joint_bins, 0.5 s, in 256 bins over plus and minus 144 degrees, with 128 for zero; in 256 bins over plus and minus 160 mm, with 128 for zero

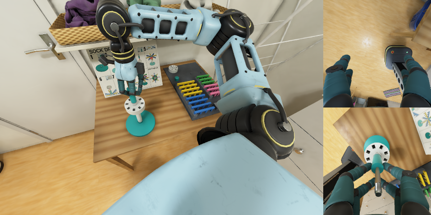R joints 110 46 -89 113 -72 98 -58, 406 -144 273, 1 -1 -100, 60 -80 1, 18, tips 18 -17 131, 19 18 131, -19 6 127, -19 -6 127. L joints 22 103 -11 123 -74 94 -60, 354 378 237, 0 0 -100, 0 -100 0, 112, tips 19 66 131, 19 -66 131, -19 -66 131, -19 66 131. Torso joints 631. Base. Head -38 54. Camera 110 -44 572, 46 -36 -81, -62 -79 0

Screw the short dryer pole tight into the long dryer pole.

132 125 124 126 131 125 184 8 128 127 128 128 130 129 128 130 129 128 126 129 128 128 128 128 128 128 128 255 128 128 128 128 128 128 128 128 128 128 128 128 127 128 128 128 128 128
